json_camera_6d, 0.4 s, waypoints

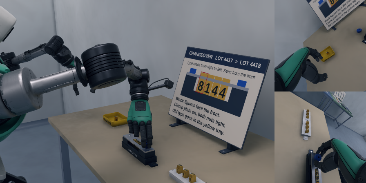R 29 164 1061, 4 96 27, 1 27 -96, 20, tips 17 27 124, 25 63 126, 7 62 125, -10 43 56, -22 42 51. L -215 -3 1338, 4 96 26, -87 16 -46, 51, tips 15 -14 124, 23 -80 126, 6 -79 125, -10 -40 66, -21 -39 59. Base. Camera 511, -4 -96 -27
{"right": {"position": [0.029, 0.164, 1.061], "rotation": [0.999, -0.042, -0.006, 0.006, 0.275, -0.962], "gripper": 0.020, "thumb": [0.017, 0.027, 0.124], "index": [0.025, 0.063, 0.126], "middle": [0.007, 0.062, 0.125], "ring": [-0.010, 0.043, 0.056], "little": [-0.022, 0.042, 0.051]}, "left": {"position": [-0.215, -0.003, 1.338], "rotation": [0.490, 0.210, -0.846, -0.871, 0.159, -0.465], "gripper": 0.051, "thumb": [0.015, -0.014, 0.124], "index": [0.023, -0.080, 0.126], "middle": [0.006, -0.079, 0.125], "ring": [-0.010, -0.040, 0.066], "little": [-0.021, -0.039, 0.059]}, "base": [0.000, 0.000, 0.000]}

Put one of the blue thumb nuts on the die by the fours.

{"right": {"position": [0.031, 0.164, 1.060], "rotation": [0.778, -0.202, 0.595, 0.627, 0.194, -0.754], "gripper": 0.028, "thumb": [0.017, 0.023, 0.124], "index": [0.025, 0.069, 0.125], "middle": [0.007, 0.068, 0.125], "ring": [-0.010, 0.043, 0.057], "little": [-0.021, 0.041, 0.051]}, "left": {"position": [-0.214, -0.003, 1.338], "rotation": [0.498, 0.212, -0.841, -0.867, 0.161, -0.472], "gripper": 0.051, "thumb": [0.015, -0.014, 0.124], "index": [0.024, -0.080, 0.126], "middle": [0.007, -0.079, 0.125], "ring": [-0.010, -0.040, 0.066], "little": [-0.021, -0.039, 0.059]}, "base": [0.000, 0.000, 0.000]}
